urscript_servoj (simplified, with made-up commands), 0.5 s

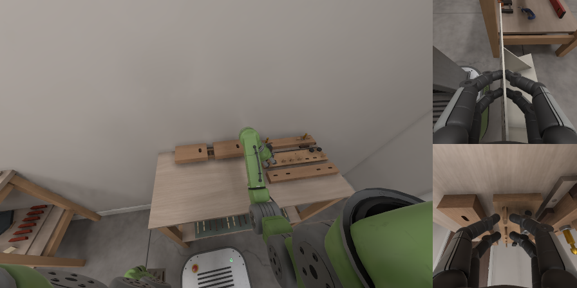R joints 3 6 26 86 82 144 104, 497 -374 915, -3 -61 -79, 100 -3 -1, 15, tips 19 -15 147, 18 15 147, -18 16 147, -18 -15 147. L joints 66 -8 -1 49 112 80 26, -34 345 522, -70 3 -71, 6 100 -2, 0, tips 19 3 145, 18 -9 145, -18 -9 145, -18 4 145. Torso joints 710. Base. Camera 109 -13 1554, 65 -11 -75, -17 -98 0
right: servoj([0.0574, 0.0999, 0.4566, 1.4972, 1.4289, 2.5212, 1.8081])
right: rq_move(225)
right: set_thumb([0.019, -0.015, 0.147])
right: set_index([0.018, 0.015, 0.147])
right: set_middle([-0.018, 0.016, 0.147])
right: set_ring([-0.018, -0.015, 0.147])
left: servoj([1.1542, -0.1415, -0.0209, 0.8592, 1.9565, 1.3949, 0.4473])
left: rq_move(255)
left: set_thumb([0.019, 0.003, 0.145])
left: set_index([0.018, -0.009, 0.145])
left: set_middle([-0.018, -0.009, 0.145])
left: set_ring([-0.018, 0.004, 0.145])
set_torso([0.710])
set_base([0.000, 0.000, 0.0000])

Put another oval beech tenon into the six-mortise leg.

right: rq_move(247)
right: set_thumb([0.019, -0.010, 0.147])
right: set_index([0.018, 0.011, 0.147])
right: set_middle([-0.018, 0.006, 0.147])
right: set_ring([-0.018, -0.006, 0.147])
left: servoj([1.1525, -0.1447, -0.0195, 0.8633, 1.9565, 1.3967, 0.4476])
left: set_thumb([0.019, -0.022, 0.128])
left: set_index([0.018, 0.029, 0.116])
left: set_middle([-0.018, 0.029, 0.116])
left: set_ring([-0.018, -0.025, 0.127])
